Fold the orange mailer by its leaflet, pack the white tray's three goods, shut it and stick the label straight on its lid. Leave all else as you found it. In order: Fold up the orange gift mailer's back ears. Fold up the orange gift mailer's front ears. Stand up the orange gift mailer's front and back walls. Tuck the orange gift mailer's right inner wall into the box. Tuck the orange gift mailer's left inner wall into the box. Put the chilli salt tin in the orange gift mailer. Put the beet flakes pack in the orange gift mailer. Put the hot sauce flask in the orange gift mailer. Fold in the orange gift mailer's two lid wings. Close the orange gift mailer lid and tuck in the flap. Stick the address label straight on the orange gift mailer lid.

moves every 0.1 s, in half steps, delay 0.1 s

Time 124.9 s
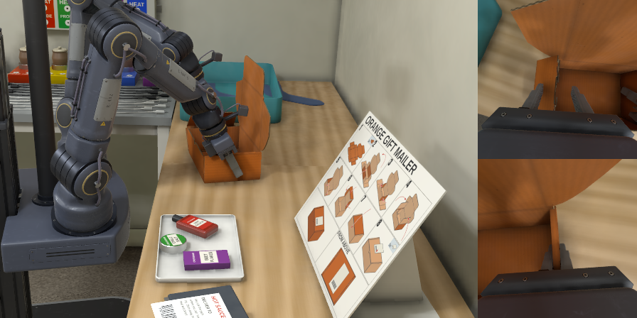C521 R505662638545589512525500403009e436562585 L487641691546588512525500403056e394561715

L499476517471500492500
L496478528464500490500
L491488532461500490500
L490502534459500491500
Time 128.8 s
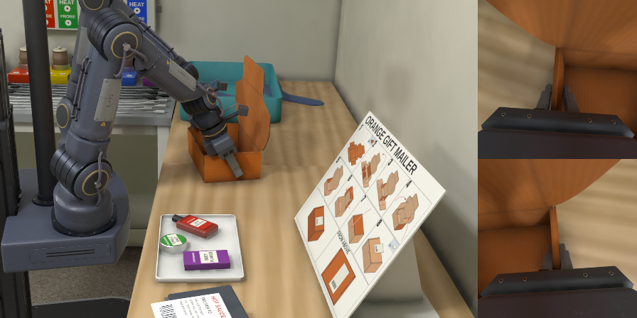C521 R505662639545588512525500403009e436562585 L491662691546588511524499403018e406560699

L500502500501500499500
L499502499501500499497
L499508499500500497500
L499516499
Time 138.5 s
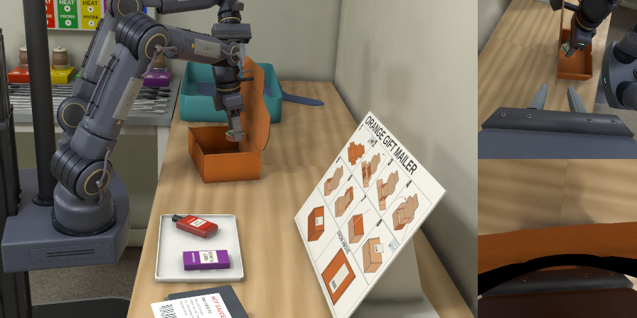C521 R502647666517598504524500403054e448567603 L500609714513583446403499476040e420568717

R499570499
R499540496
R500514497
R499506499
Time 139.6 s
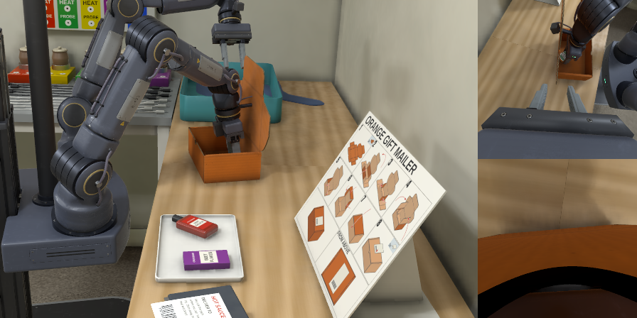C521 R503664666517598504524500403054e453569607 L500609714513583446403499476040e420568717

hold
hold
R499484499
R499458499
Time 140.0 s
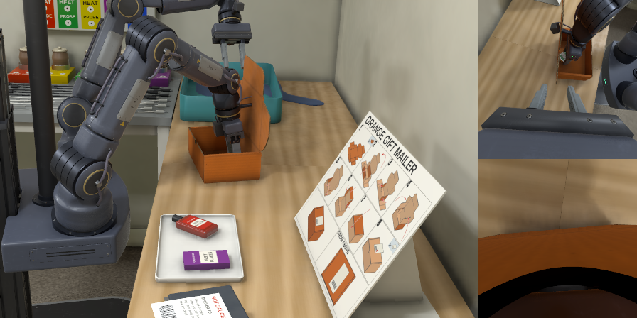C521 R503664666517598504524500403064e453569607 L500609714513583446403499476040e420568717

R497428497
R497406497
R496408493500500500508
R495436486
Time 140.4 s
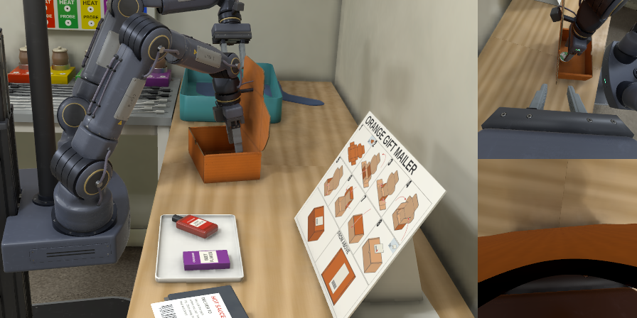C521 R502647666517598504524500403064e448566602 L500609714513583446403499476040e420568718

R493464466499500501500
R490482439498502504500
R484492414
R479496397500502506500
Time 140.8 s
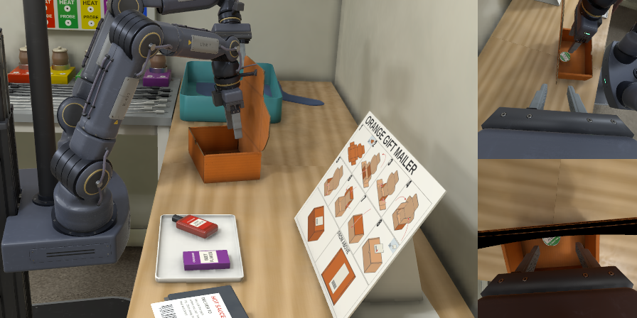C521 R501641657515599504524500403072e443564593 L500609715513583446403499476040e420568718

R477498389500504506500
R478498387497504506500
R478498387497504506500
R479498389
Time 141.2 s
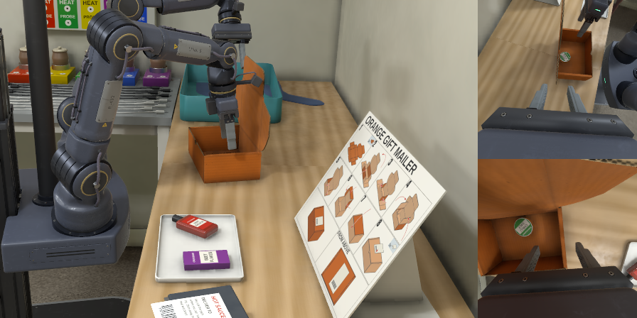C521 R497640637513599503522500402072e435563582 L500609714513583446403499476040e420568718

R481500390500502506500
R479500391498502507500
R481502390497504506500
R485504389
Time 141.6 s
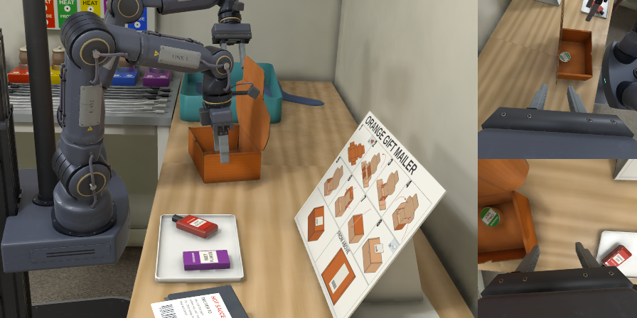C521 R492641610508600502520501402072e421563569 L500609714513583446403499476040e420568718

R488508389499504501500
R491512389
R494514389499502501500
R495516391499502501500
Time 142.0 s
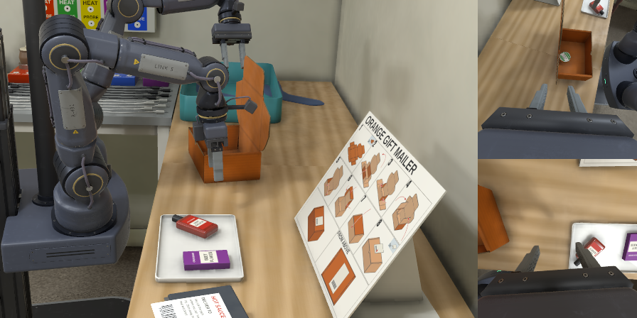C521 R491642589507600502518500402072e414564565 L500609714513583446403499476040e420568718

R496516389500504500500
R495516388
R495514391499502499500
R496514389497502500500
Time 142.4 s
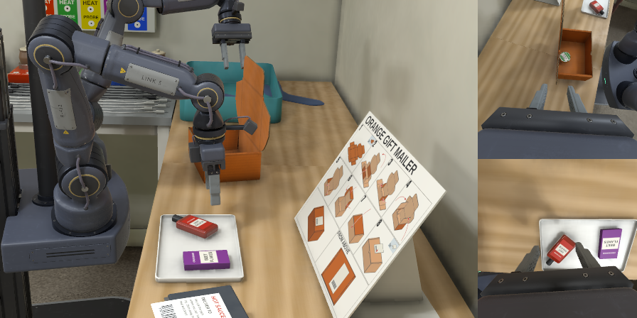C521 R490646563507600502516501401072e411564565 L500609714513583446403499476040e420568718

R495516388
R495516391500504500500
R496512404
R497510419499502499500
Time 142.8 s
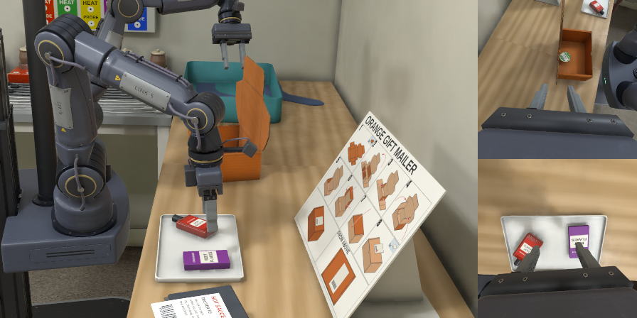C521 R489650540507600502514501401072e419563567 L500609714513583446403499476040e420568718

R497506449
R497502479
hold
hold
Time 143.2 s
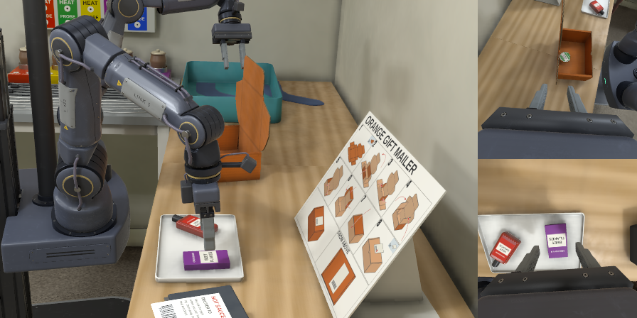C521 R489651531507600501514500401072e422564568 L500609714513583446403499476040e420568717

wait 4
R499498501
hold
hold
R496526501
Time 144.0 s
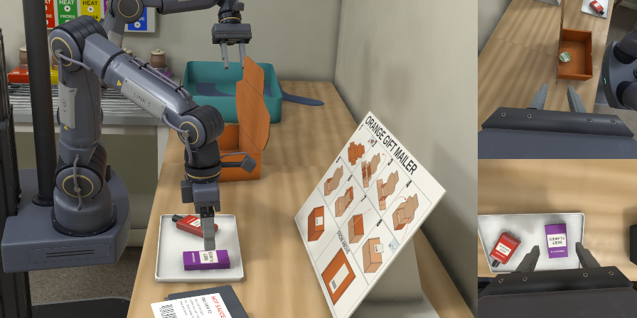C521 R489651531507600501514500401072e422564568 L500609714513583446403499476040e420568717

R493552501500498500500
R493556501
R496546501
R497528500
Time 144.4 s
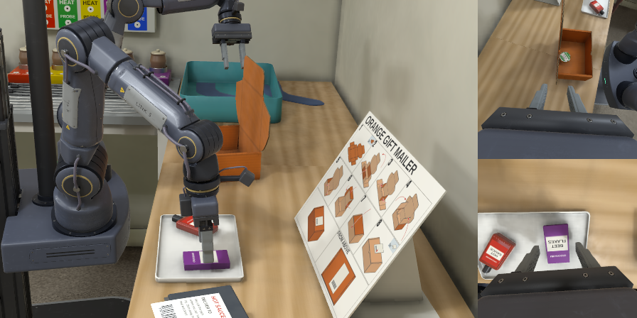C521 R488661531507600501514500401072e427564568 L500609714513583446403499476040e420568717

R497514500
hold
hold
R499498501500500500477
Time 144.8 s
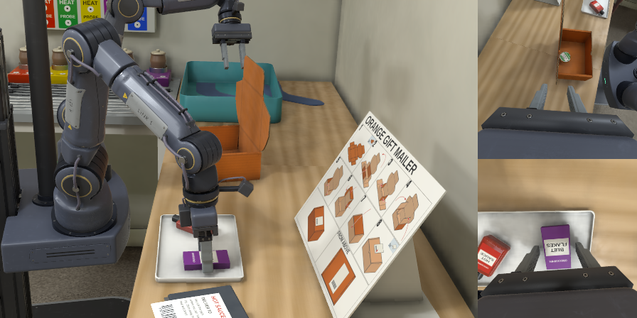C521 R488664531507600501514500401072e428565568 L500609714513583446403499476040e420568717

hold
hold
hold
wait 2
R499500499500500500496
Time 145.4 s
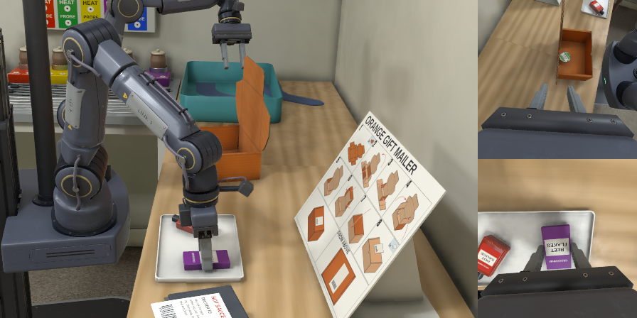C521 R488664531507600501514500401052e428565568 L500609714513583446403499476040e420568717

hold
hold
hold
R499476501
R498452504
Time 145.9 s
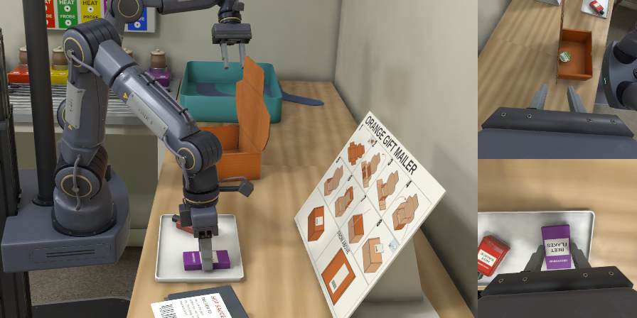C521 R488664531507600501514500401051e428565568 L500609714513583446403499476040e420568718

R498444513
R499452525
R501460548500498500500
R501468569
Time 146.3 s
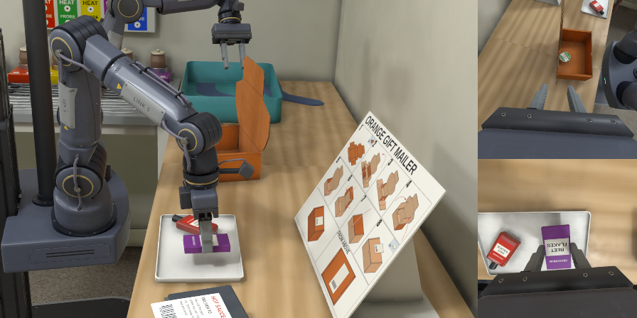C521 R488654534507600501514500401051e421564568 L500609714513583446403499476040e420568717

R502476588500498500500
R503480598
R504480608500498500500
R502482606
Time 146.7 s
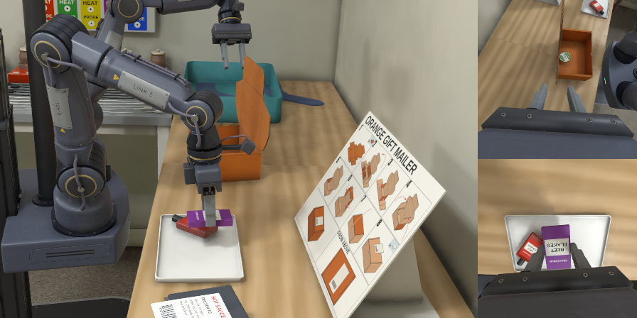C521 R489649551507600501516500401051e412564566 L500609714513583446403499476040e420568717

R502482606501498501500
R502482606503496500500
R502482606
R501482608500498500500
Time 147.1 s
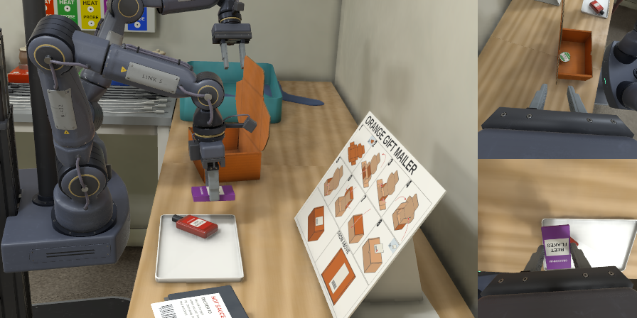C521 R490645574507600501517500402051e411564565 L500609714513583446403499476040e420568717

R502484606500498500500
R505486606
R507488605503498500500
R508490607503496500500
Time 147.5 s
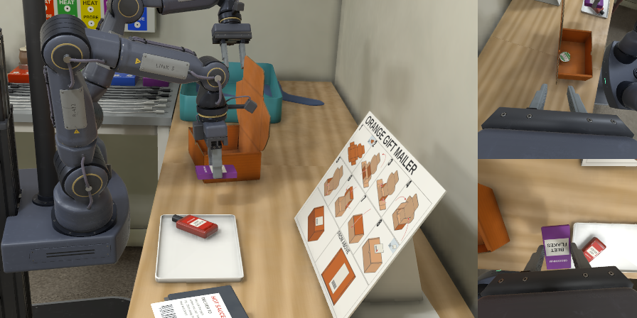C521 R491641599507600501519499402051e419563567 L500609714513583446403499476040e420568717

R509494608500496500500
R512496608500496500500
R512498605501496499500
R512500605e551498556
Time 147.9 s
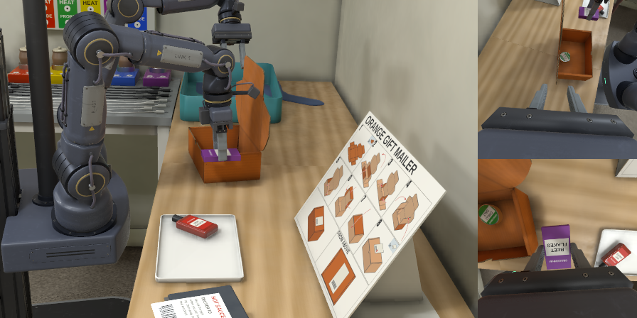C521 R494640622506600501521499402051e431563576 L500609714513583446403499476040e420568717

R514500607501496499500
R513500600
R509504581
R506512557500498500500
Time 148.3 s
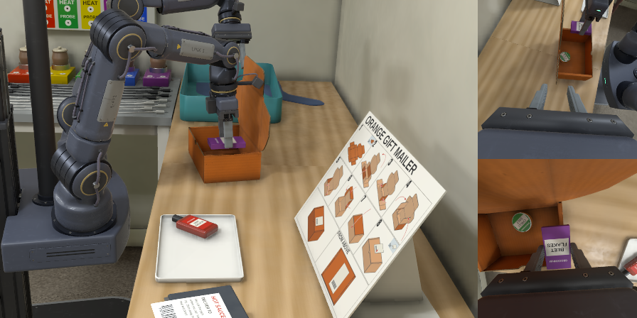C521 R496641644507600501524500403051e441564589 L500609714513583446403499476040e420568717

R503536527
R501562510
R500584500
R499592499
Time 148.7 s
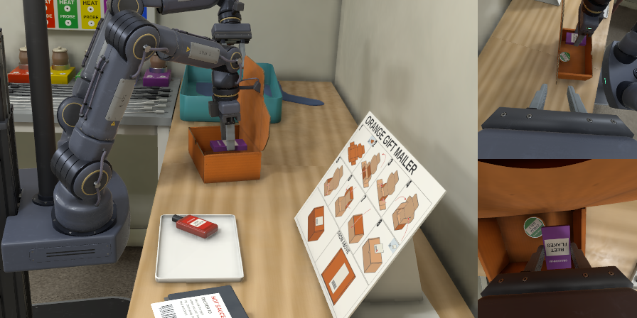C521 R497651650507600501524499403051e446565594 L500609714513583446403499476040e420568717

R499568499
R499536499
R499514499
R499506499
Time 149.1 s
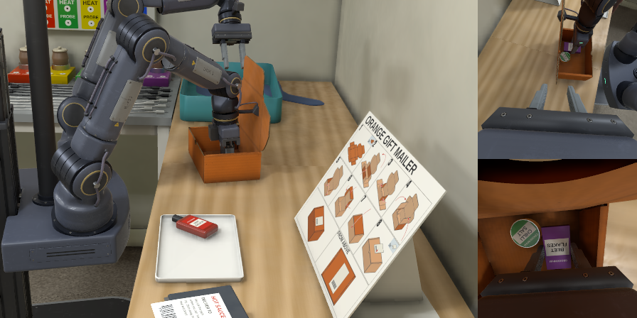C521 R497663650506600501524499403051e449567596 L500609714513583446403499476040e420568717

R499502499
hold
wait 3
R499500496
hold
